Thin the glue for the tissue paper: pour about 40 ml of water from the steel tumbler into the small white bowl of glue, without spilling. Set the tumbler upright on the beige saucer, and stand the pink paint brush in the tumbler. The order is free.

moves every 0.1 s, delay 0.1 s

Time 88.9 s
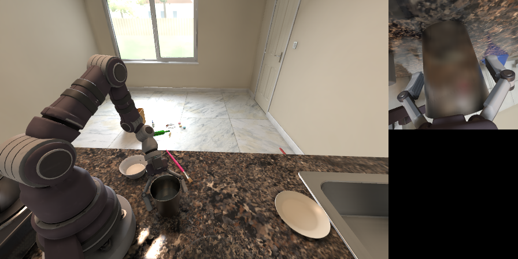C533 R483590306539564434586500551080e456516330

R500500500500500500460
R500500500500500500490
R500500500500500500490
R500500500500500500490
hold
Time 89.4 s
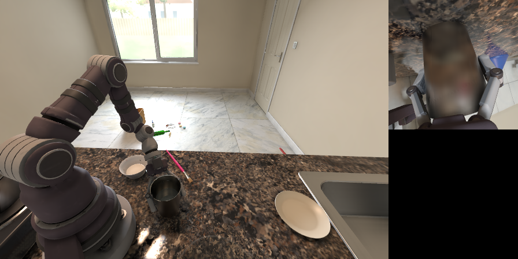C533 R483590306539564434586500551069e456516330

hold
hold
hold
R500498500
R499495501
R497488503501499501500
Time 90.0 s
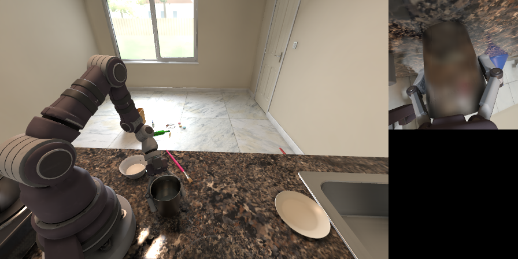C533 R483590306539564434586500551069e456516330

R494482506503498502500
R488475510505496503500
R482471516507494505500
R475469522510492507500
R469469528513491510500
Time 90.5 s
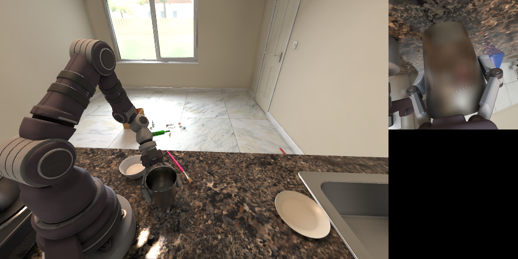C533 R480583309540569439584500554069e452508325

R462473534515489512500
R456478539516488513500
R452485542516488514500
R450492544516488515500
R449499545516489516500
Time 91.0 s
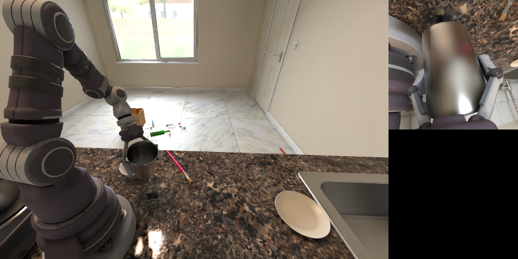C533 R465573322535585460575500566069e446497313

R448504546515489516500
R450508544514489516500
R453511541513490515500
R459512536511492514500
R465512530510493512500
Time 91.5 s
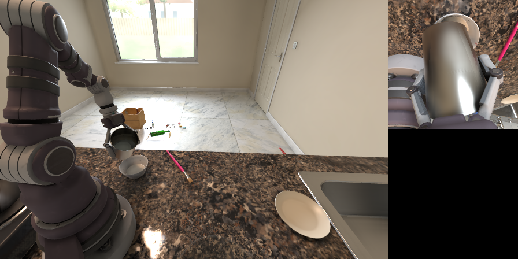C533 R445574340521596482564500577069e444498314

R474510523508495510500
R482508516505497507500
R490505510503498505500
hold
R498501502
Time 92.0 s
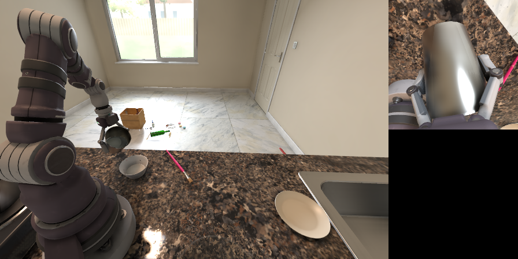C533 R435578349510599493558500581069e443501318

hold
hold
hold
hold
hold
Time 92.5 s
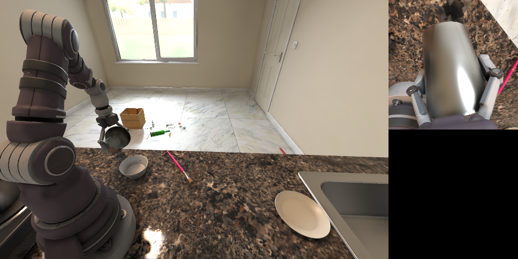C533 R435578349508599494558500582069e444501319

hold
hold
hold
hold
hold
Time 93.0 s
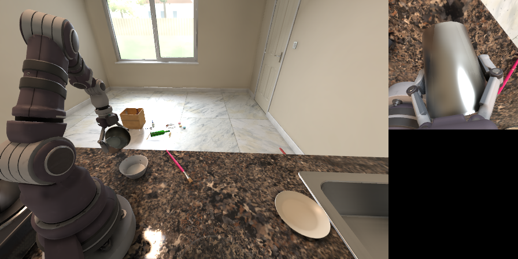C533 R435578349508599494558500582069e444501319

hold
hold
hold
hold
hold
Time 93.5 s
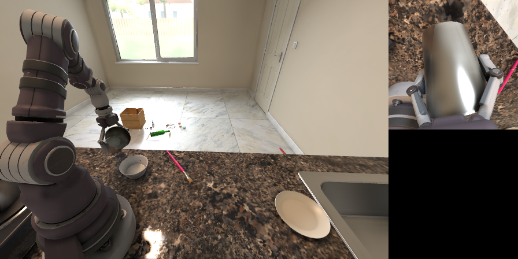C533 R435578349508599494558500582069e444501319

hold
hold
hold
hold
hold
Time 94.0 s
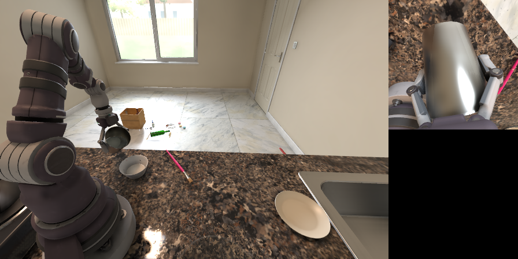C533 R435578349508599494558500582069e444501319

hold
hold
hold
hold
hold
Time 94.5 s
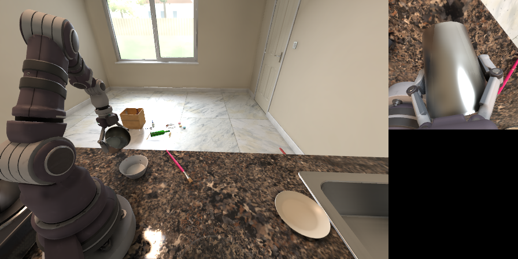C533 R435578349508599494558500582069e444501319

hold
hold
R500501500501500501500
R500503500502500502500
R500507500503500504500
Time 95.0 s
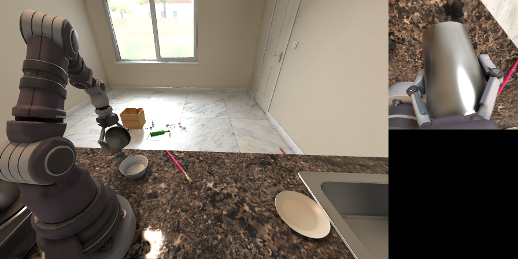C533 R435578349508599494558500582069e444501319

R500510500504500506500
R500514500505500508500
R499515500507500509500
R499514499507500510500
R499512499507500510500
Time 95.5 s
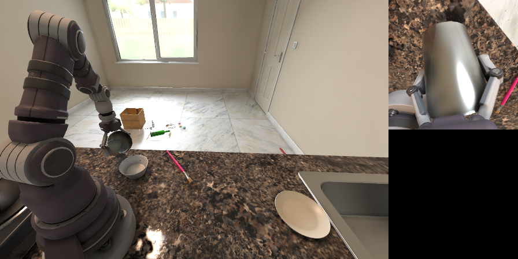C533 R435583349500600500558500582069e446501319

R500508500506501509500
R500504500506501508500
R500501500505500507500
R500500500505500506500
R501499500504500506500
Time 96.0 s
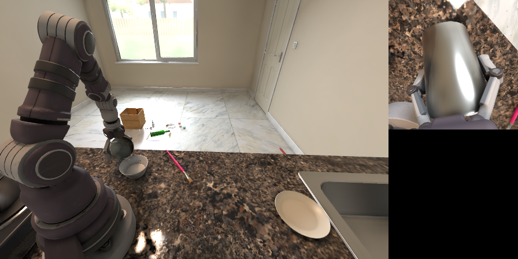C533 R434586349488599508558500581069e450501318

R501499500504500506500
R501498500504500505500
R500499499503500505500
R500499500503500504500
hold
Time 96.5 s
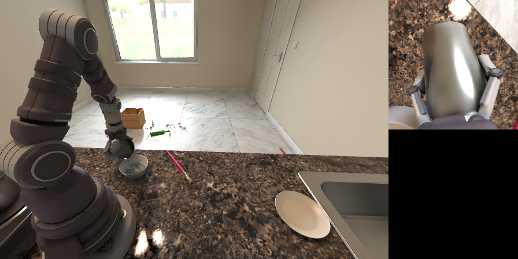C533 R435586349480597514558500581069e453501317

hold
hold
hold
hold
hold
